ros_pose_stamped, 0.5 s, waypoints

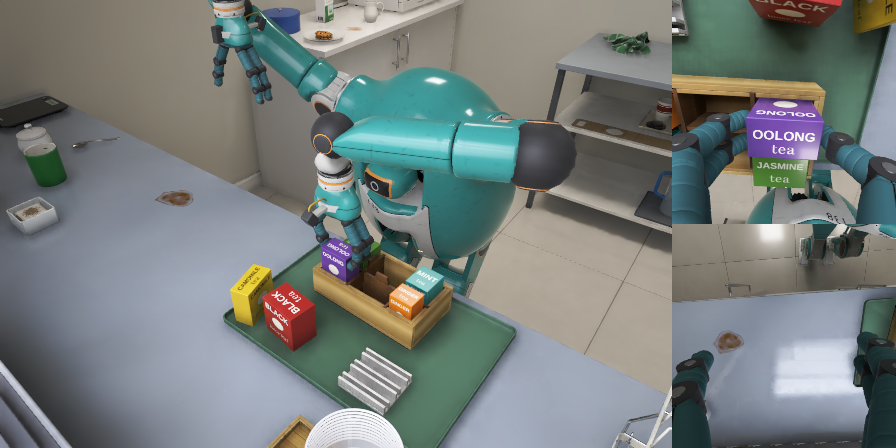R 308 -286 304, 0 0 -100, 0 100 0, 126, tips 0 -75 146, 12 74 147, -12 74 147. L 414 78 109, -2 2 -100, -2 -100 -2, 56, tips 0 37 145, 12 -36 146, -12 -36 146. Base. Camera 951 548 688, -61 -54 -59, -65 76 -2
right_pose: {position: {x: 0.3075, y: -0.2864, z: 0.3045}, orientation: {x: 0.000, y: -1.000, z: 0.000, w: 0.000}}
right_gripper: {position: 0.1261}
right_thumb: {thumb_x: 0.0000, thumb_y: -0.0749, thumb_z: 0.1456}
right_index: {index_x: 0.0115, index_y: 0.0736, index_z: 0.1467}
right_middle: {middle_x: -0.0115, middle_y: 0.0736, middle_z: 0.1467}
left_pose: {position: {x: 0.4145, y: 0.0784, z: 0.1090}, orientation: {x: -1.000, y: 0.010, z: 0.010, w: 0.008}}
left_gripper: {position: 0.0562}
left_thumb: {thumb_x: 0.0000, thumb_y: 0.0371, thumb_z: 0.1450}
left_index: {index_x: 0.0115, index_y: -0.0361, index_z: 0.1465}
left_middle: {middle_x: -0.0115, middle_y: -0.0363, middle_z: 0.1464}
base: {forward: 0.0000, left: 0.0000, turn_left: 0.000}

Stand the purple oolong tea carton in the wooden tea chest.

right_pose: {position: {x: 0.3074, y: -0.2864, z: 0.3047}, orientation: {x: 0.000, y: -1.000, z: 0.000, w: 0.000}}
left_pose: {position: {x: 0.4137, y: 0.0786, z: 0.0873}, orientation: {x: -1.000, y: 0.010, z: 0.009, w: 0.007}}
left_gripper: {position: 0.0417}
left_thumb: {thumb_x: 0.0000, thumb_y: 0.0218, thumb_z: 0.1422}
left_index: {index_x: 0.0115, index_y: -0.0243, index_z: 0.1445}
left_middle: {middle_x: -0.0115, middle_y: -0.0244, middle_z: 0.1445}
